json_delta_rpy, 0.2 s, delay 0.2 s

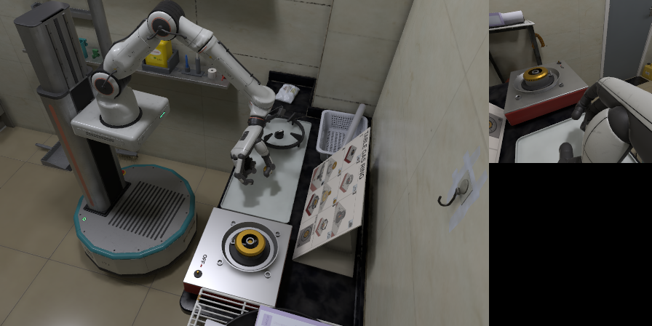R 704 -135 92, 52 -37 -77, -56 -83 2, 29, tips 22 31 158, 23 101 156, 9 62 105, -14 57 94, -30 55 85. Camera 913 -974 1060, -21 67 -71, 94 33 3

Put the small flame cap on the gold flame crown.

{"arm": {"position": {"x": -7.6, "y": 41.3, "z": -12.5}, "rotation": {"roll": 0.5, "pitch": 0.8, "yaw": 1.2}, "grip": 0.20, "thumb": {"thumb_x": 0.9, "thumb_y": -0.1, "thumb_z": -1.3}, "index": {"index_x": 0.1, "index_y": 1.5, "index_z": 0.9}, "ring": {"ring_x": -0.2, "ring_y": -0.1, "ring_z": 1.2}}}
